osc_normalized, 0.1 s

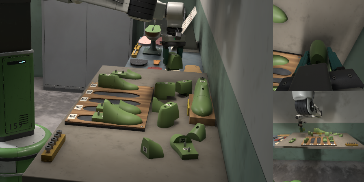R 504 507 111, 0 1 -100, 38 93 1, 53. Base. Camera 1841 -812 566, -73 61 -31, 63 78 5

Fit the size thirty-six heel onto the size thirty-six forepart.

[0.087, -0.112, 0.019, -0.012, -0.002, 0.085, 0.14, 0.000, 0.000, 0.000]
